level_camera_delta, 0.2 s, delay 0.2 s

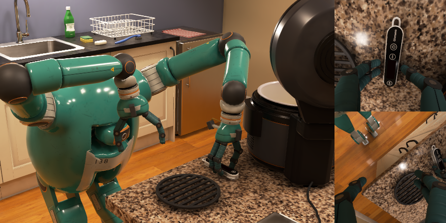R -73 535 1166, 20 98 2, 97 -20 11, 105, tips 0 -62 146, 12 61 147, -12 61 147. L 178 624 1179, -6 100 -5, 76 8 65, 43, tips 0 31 145, 12 -29 146, -12 -29 146. Camera 645, 0 35 94, 100 -1 0

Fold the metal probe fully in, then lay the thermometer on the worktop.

R500500500500500500501i500500500m500500500 L497466502500500500526t500513500i500486500m500487500
